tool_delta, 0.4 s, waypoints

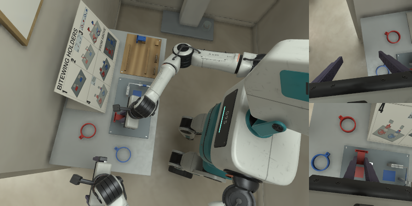R -49 899 186, -35 94 4, 13 0 99, 25. L -148 826 -70, -34 94 4, 11 0 99, 128. Base. Camera 960, 11 95 28, 99 -11 0

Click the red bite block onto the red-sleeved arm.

R498500507500500500475 L500500500 B500500500
